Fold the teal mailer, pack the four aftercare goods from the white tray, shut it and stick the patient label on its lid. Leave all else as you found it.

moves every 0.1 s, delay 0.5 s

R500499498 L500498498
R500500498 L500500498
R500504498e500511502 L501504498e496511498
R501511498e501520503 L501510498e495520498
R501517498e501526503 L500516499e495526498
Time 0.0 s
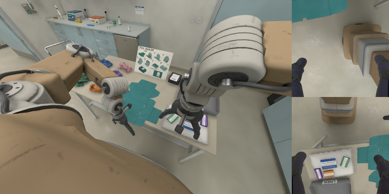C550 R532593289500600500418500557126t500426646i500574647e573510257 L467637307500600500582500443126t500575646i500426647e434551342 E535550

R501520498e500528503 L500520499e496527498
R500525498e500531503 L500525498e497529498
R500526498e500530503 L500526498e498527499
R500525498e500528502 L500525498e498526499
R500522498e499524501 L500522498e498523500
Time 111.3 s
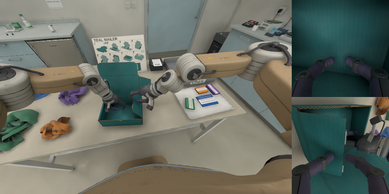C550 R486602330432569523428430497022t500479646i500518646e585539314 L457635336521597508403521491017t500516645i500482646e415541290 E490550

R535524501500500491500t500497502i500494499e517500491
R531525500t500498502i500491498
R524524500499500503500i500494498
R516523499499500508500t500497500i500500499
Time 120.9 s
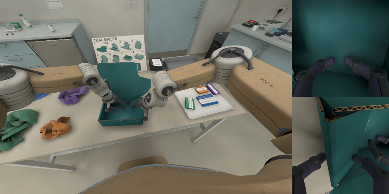C550 R490626334471584546405469495042t500467646i500527646e555543314 L457635337521598508403521491017t500516645i500482646e415541291 E490550

R502504500504501497500t500510498i500491498
R502504500503501497500t500510498i500491498
R502504499502501496500t500511498i500491498
R501503499501500495500t500511497i500491497
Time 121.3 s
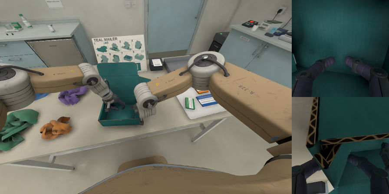C550 R490630336485579559401485495028t500474645i500519644e542546311 L457635337521597508403522491017t500516645i500482646e415541291 E490550

R501503499501500494500t500512497i500489497
R501504499501501494500t500512497i500488496
R502504499501501494500t500513496i500487495
R502504499500500495500t500514495i500486494
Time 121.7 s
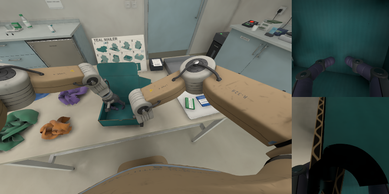C550 R491631337489576564401490495017t500479644i500513643e539548309 L457635337521597508403522491017t500516645i500482646e415541291 E490550

R502504499500500497500t500514495i500484493
R503504499t500514495i500482492
Rt500514494i500481491e499500499
R502504499t500515494i500480491
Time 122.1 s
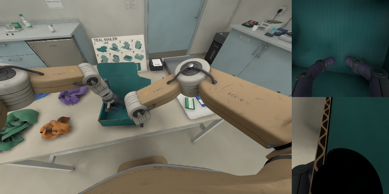C550 R492632337496575566400499495010t500483644i500510643e534549306 L457635337521597508403522491017t500516645i500482646e415541291 E490550

Rt500515494i500478490
Rt500516493i500478489
Rt500517493i500477488
Lt500520505
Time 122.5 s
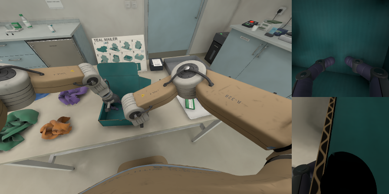C550 R493632337498575567400502495007t500485644i500510643e533549306 L457635337521597508403522491017t500516645i500482646e415541291 E490550

Rt500518491i500475486
hold
Rt500519491i500474485 Lt500520506
Rt500520490i500473484
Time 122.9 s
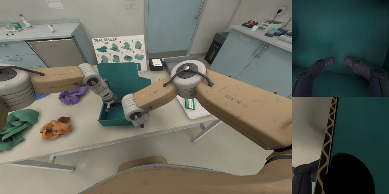C550 R493632337498575567400502495005t500486644i500508644e533549306 L457635337521597508403522491017t500516645i500482646e415542291 E490550

hold
Rt500517492i500477487
R502504499t500513495i500482491
R502506499t500510496i500486493
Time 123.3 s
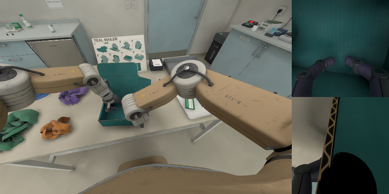C550 R493632337499575567400503495003t500487643i500507643e533549306 L457635337521597508403522491017t500516644i500482646e415542291 E490550

R502508499500501500500t500508497i500488495
R502510499501501500500t500507498i500490496
R502511498t500506498i500492497
R503510499501500500500i500493498
R503509499t500506498i500494498
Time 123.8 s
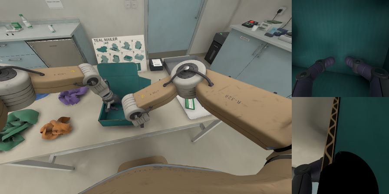C550 R493632337498575567400502495003t500488643i500507643e533549306 L458635337521597508403522491017t500516644i500482646e415542291 E490550

Rt500505498i500493497
R502509499 Lt500520507
Rt500506498i500492497
hold
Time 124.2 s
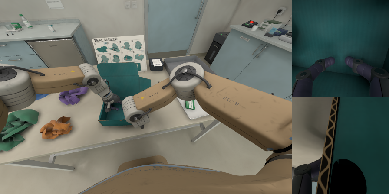C550 R493634337499573568400503495004t500487644i500507643e532551305 L458635337521597508403522491017t500516644i500482646e415542291 E490550

R503508499
Ri500493498
R504510500503500500500t500505499i500494498 Lt500521506
R504512500504500500500i500495498
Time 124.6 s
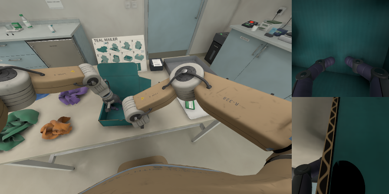C550 R493634337499574568400503495004t500486644i500507643e533551305 L458635337521597508403522491017t500516644i500482646e415542291 E490550

R505513500t500504499
R505513501504500501500i500496499
R506513501505500501500
R506514502t500504499 Lt500522505
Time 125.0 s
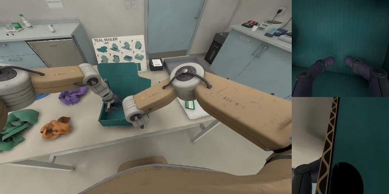C550 R493635337499574567400503495004t500486644i500507644e533551305 L457635337521597508403522491017t500516645i500482646e415542291 E490550

hold
hold
R506513502
hold
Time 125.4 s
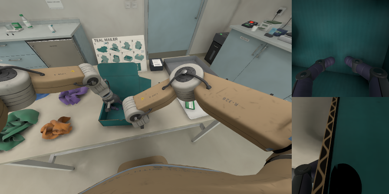C550 R494635337499574567400503495005t500486645i500508644e533551305 L458635337521597508403522491017t500516645i500482646e416542291 E490550

hold
R504507502502500501500 L501505495499502499500
R502502501499500500500 L501499495500504499500
R501498501500499501500 L497497501505504500500
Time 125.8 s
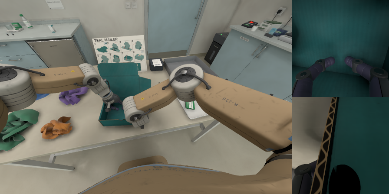C550 R494636337499574567400503496005t500486645i500508644e533552306 L458635337521597508403522492017t500516645i500482646e416542291 E490550

R501496500500499501500 L493497510511502501500
R501497498 L491498516515501501500t500512502
R501498499t500502500i500497499 L494500517514500501500t500506501
R507499504501497500500t500501500i500499500 L502502512509497500500t500501500
R515499510500494500500 L512502507504494500500t500498500
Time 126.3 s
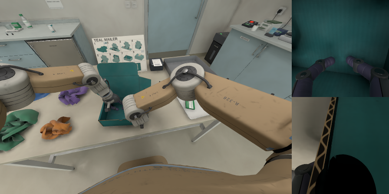C550 R493635336500576565400503496005t500486645i500508644e533551305 L458634336522597507403523494021t500520647i500482646e415541290 E490550

R520499514500492500500i500497499 L519501504502492500500t500496499
R522500516500491500500t500502500e532488515 L522501503501491500500t500494499
R522499516500491500500i500497499 L522501503501491499500t500493499
R521499515500491500500 L520500503500491500500t500493499
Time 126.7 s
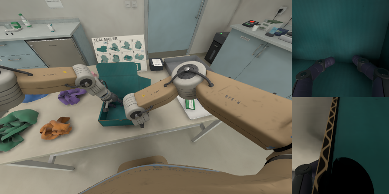C550 R494635336499576564400503495006t500486645i500509645e535549306 L456633342521595524402522500032t500531649i500482646e410541288 E490550

R519499514500491501500t500502499i500497499 L519499503500491500500t500494499
R517498513500492501500 L516498502500492500500
R511499507t500501500i500499500e522498504 L510499500t500498499
R504499502t500499500i500501500
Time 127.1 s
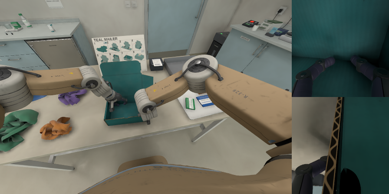C550 R501635343491576564402503483007t500487645i500510646e548545311 L462633344518594528403522489027t500526648i500482646e416543290 E490550

Rt500496500i500503500 L500499499
Rt500494500i500505500
Rt500491500i500510500
Rt500494500
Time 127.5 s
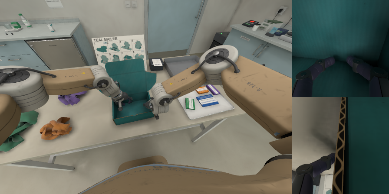C551 R508635348484576563404503473006t500487645i500510646e558542314 L469633346515594530405522479021t500520647i500482646e422544291 E490550

Rt500497500
R500497498499500500500 L500497498
R500488497496500500500 L502488495498500499500
R501476496492500500500i500501500 L504476491495500498500
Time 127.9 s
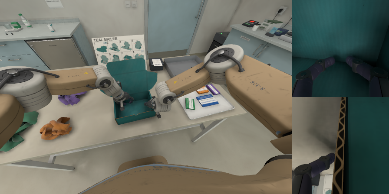C550 R509635349483576563404502471015t500482646i500514646e560542314 L470634346514594530405522478020t500519646i500482646e424544291 E490550

R502465494487499499500 L508461487491500497500
R503457493484499499500 L509452483488501497500e507470500
R503452493482500500500 L504454479491509498500e495468499
R505454491482501499500t500493500i500507500 L495465478497518499500
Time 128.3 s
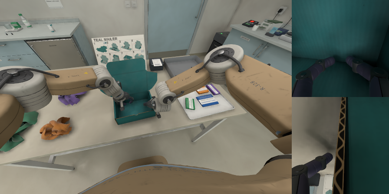C551 R509635349483577562404502471027t500477646i500521646e560542314 L470633346514594530405522478020t500519646i500482646e423544291 E490550

R512462482483503497500t500489500i500511500 L486478479504526500500
R521473471484505494500t500494500i500506500e508476494 L481490480508530501500t500498500i500501500
R528480466484506492500t500487500i500514500e508479494 L479497481510532502500t500499500
R528482467485506492500t500494500i500506500 L479497482510531502500
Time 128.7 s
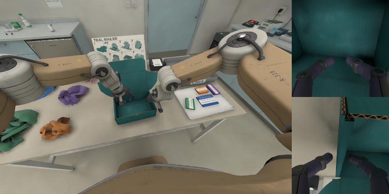C551 R509622347483586549405498470028t500477646i500522646e566531314 L472619341518596519406522476020t500519646i500482646e423535291 E490550

R523485474488505494500t500485500i500516500 L479497482510531502500
R515490481492504495500e501489496 L480498482510531501500t500499500i500501500
R508495489495502497500 L480498483511531501500
L479497483511531502500
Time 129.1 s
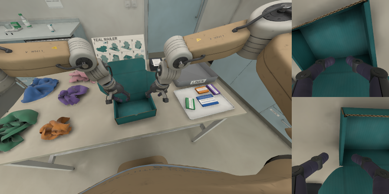C551 R515607339488595528403495475045t500469646i500530646e571518312 L468609333523596516403522509019t500518646i500482646e412526288 E490550

L479497483511532502500
L480497483510531502500e475496481
L480497483510531502500e478496481
L482497484510529502500e480498482
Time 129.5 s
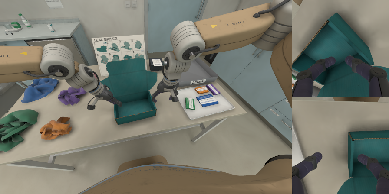C550 R524601328498599512401500483076t500453646i500545647e574511310 L458609325530594519420514558017t500517646i500483646e395524280 E490550

R501498499 L485497487508524501500e484500485
L490498491505517501500
L495499494503509501500
hold
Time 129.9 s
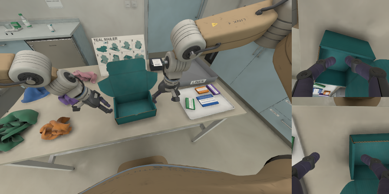C550 R525601327498599510401500483079t500452646i500547646e575511310 L451608320535592519448502586016t500517646i500484646e386523274 E490550

L501498499500500500500
hold
hold
hold
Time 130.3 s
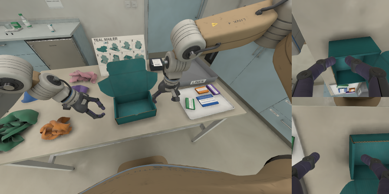C550 R525601327498599510401500483079t500452646i500548646e575511310 L445607315540590517481490598016t500517646i500484646e379523268 E490550

hold
L502499499
R502499499
hold
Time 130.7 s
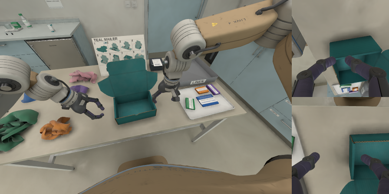C550 R525601327498599510401500483079t500452646i500548646e575511310 L444607314540590517483490598016t500517646i500484646e379523267 E490550

hold
L501498499
hold
B502496504
B509486515
B518475527
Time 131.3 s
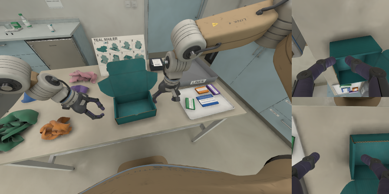C550 R525601327498599510401500483079t500452646i500548646e575511310 L444607314540590517483490598016t500517646i500484646e379523267 E490550

R503501501 B523468534
B521471531
B513482519
R497496495
hold
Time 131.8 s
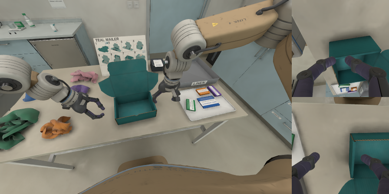C550 R526601328499599511401500483079t500452646i500548646e576512311 L445607315540590517483489598016t500517646i500484646e380523269 E490550

hold
hold
hold
hold
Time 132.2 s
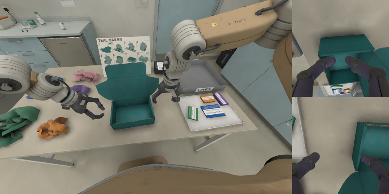C551 R525601326498599510401500483079t500452646i500548646e574511309 L444607313540590516483490598016t500517646i500484646e377523266 E490550

hold
hold
hold
hold
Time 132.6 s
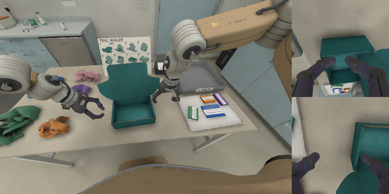C550 R525601327498599510401500483079t500452646i500548646e575511310 L445607314540590517483490598016t500517646i500484646e379523267 E490550

R512501500500493500500t500494500i500507500
R526503500500486500500t500493500
R544506501500477500500
R556508502500470500500
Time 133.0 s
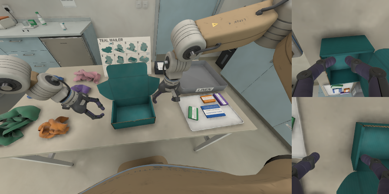C550 R525601327498599510401500483079t500452646i500548646e575511310 L445607314540590517483490598016t500517646i500484646e379523267 E490550

R560509503500467500500
R561509503500466500500e554510479
R562510504500467500500e548510476
R560512503500468500500
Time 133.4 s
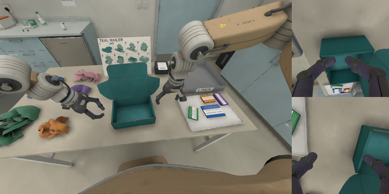C550 R532602328497599510405500470090t500446646i500553646e580512310 L445607314540590517483490598016t500517646i500484646e379523267 E490550

R559514504501469499500e537519477
R559515503501470499500e530521479
R560516504500470499500e526519480
R559517504500471499500e519518484
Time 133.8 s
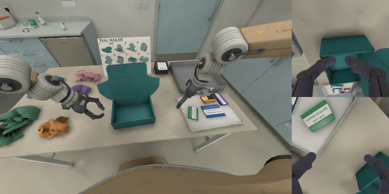C550 R556606329492599507429499430092t500445646i500554646e603516303 L444607314540590517483490598016t500517646i500484646e378523267 E490550

R557517504501472499500e512516489
R555517504501473499500e508515493
R544512503501479499500
R531509502501485499500
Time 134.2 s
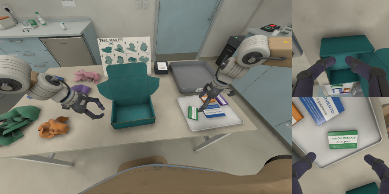C550 R584614331489599503470499405092t500445646i500554646e623525290 L444607314540590517483490598016t500517646i500484646e378523267 E490550

R515503501501492499500
R504499500
hold
hold
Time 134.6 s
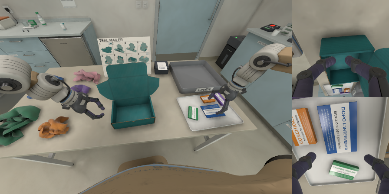C550 R607621333488599499506499400092t500445646i500554646e627531285 L444607314540590517483490598016t500517646i500484646e378523267 E490550

hold
hold
R498498499
R497498500
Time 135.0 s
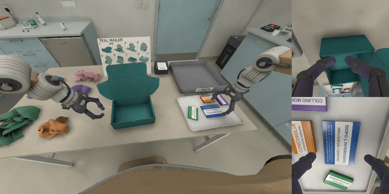C550 R611623333489599499513500401092t500445646i500554646e628531285 L444607314540590517483490598016t500517646i500484646e378523267 E490550

hold
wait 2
R500508498
R500518497
R500523497e497515505
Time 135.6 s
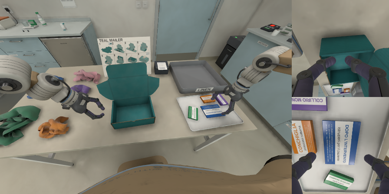C550 R610622334489599499513500401092t500445646i500554646e627531285 L444607314540590517483490598016t500517646i500484646e378523267 E490550

R500522498e498515506
R500518498
R499513498
R499507499
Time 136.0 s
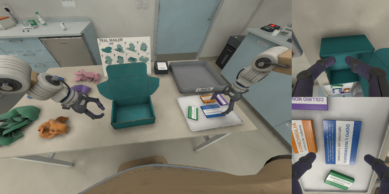C550 R610624334489599499513500401092t500445646i500554646e627532286 L444607314540590517483490598016t500517646i500484646e378523268 E490550

hold
hold
Rt500508500i500494500
hold
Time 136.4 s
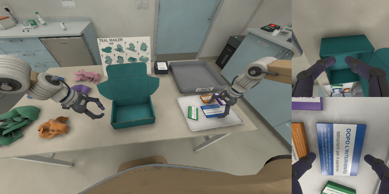C550 R611634333489599498513500401092t500445646i500554646e626537287 L444607314540590517483490598016t500517646i500484646e378523267 E490550

Rt500506500i500493501
Rt500500501i500496501
Rt500503500i500491501
Rt500506500i500487500
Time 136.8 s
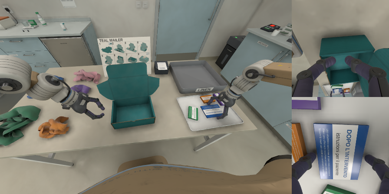C550 R611635333489599498513500401091t500447646i500555646e626538288 L444607314540590517483490598016t500517646i500484646e378523268 E490550

Rt500507500
Rt500507500i500487500
Rt500508500
Ri500487501
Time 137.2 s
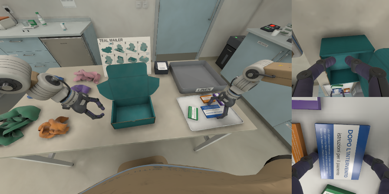C550 R611635333490599498513500401085t500450646i500552646e626538288 L444607314540590517483490598016t500517646i500484646e378523268 E490550

hold
R499498499
R498489499
R495479499501502500500
R481473497500510500500
R465472495500519500500
R452471494500526500500
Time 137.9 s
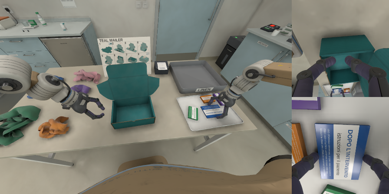C550 R611635333490599498513500401083t500451646i500551646e626538288 L444607314540590517483490598016t500517646i500484646e379523268 E490550

R445472494500530500500
R441473494499533500500
R440474493499533501500e477483523
R439477493499532501500e470479527
